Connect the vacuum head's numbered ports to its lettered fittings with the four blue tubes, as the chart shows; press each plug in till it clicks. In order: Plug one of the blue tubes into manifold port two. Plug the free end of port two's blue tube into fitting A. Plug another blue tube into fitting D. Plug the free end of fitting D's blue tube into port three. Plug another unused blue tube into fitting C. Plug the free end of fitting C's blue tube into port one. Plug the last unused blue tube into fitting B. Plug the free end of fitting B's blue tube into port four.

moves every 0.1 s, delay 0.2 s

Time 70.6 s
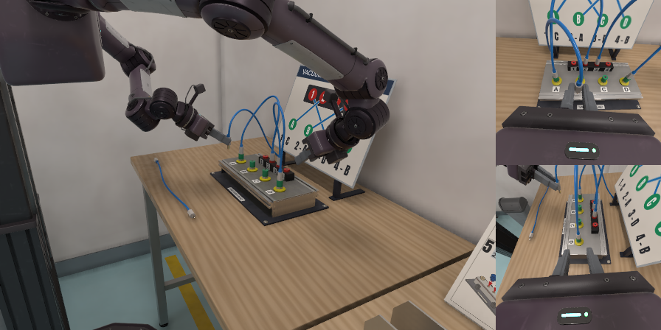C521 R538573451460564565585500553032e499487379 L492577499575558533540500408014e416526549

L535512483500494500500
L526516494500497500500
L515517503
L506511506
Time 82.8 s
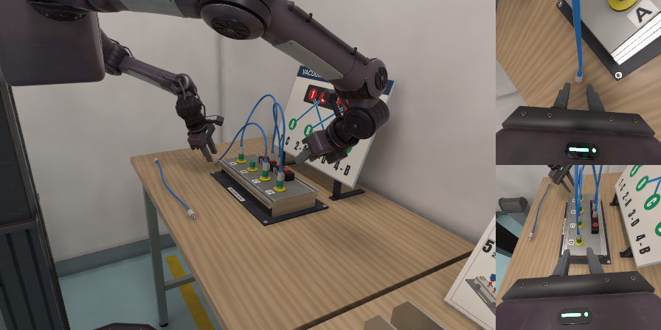C521 R538573451460564565585500553032e499487379 L474609547528590534470542414031e389524564

L503505501
hold
hold
L499499501500500500468
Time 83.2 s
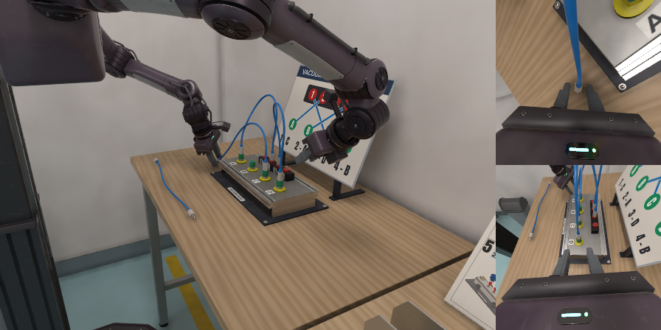C521 R538573451460564565585500553032e499487379 L477612548527590535470542414031e391525563

hold
hold
hold
hold
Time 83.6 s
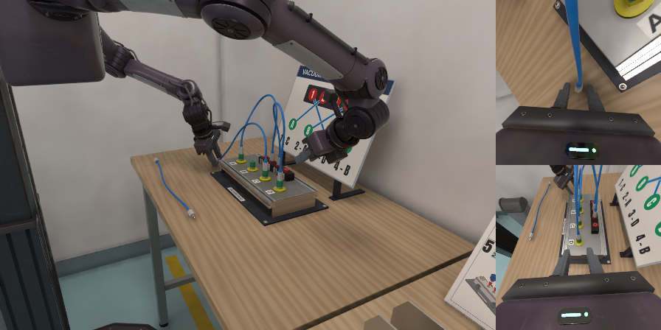C521 R538573451460564565585500553032e499487379 L477612548527590535470542414031e391525563

hold
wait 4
L498500500
hold
hold
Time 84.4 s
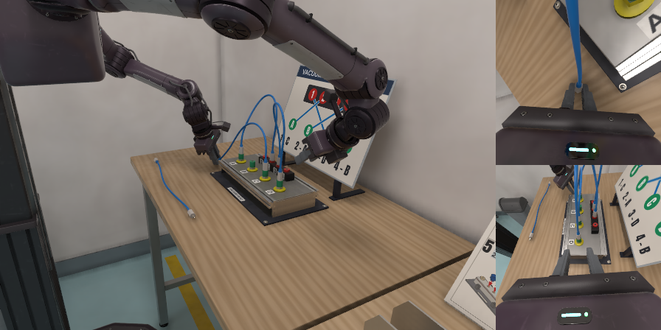C521 R538573451460564565585500553032e499487379 L477612548527590535470542414013e391525563

L498491500499498498500e501496502
L499480499498496496500
L501466492497492492500
L502456482496487489500
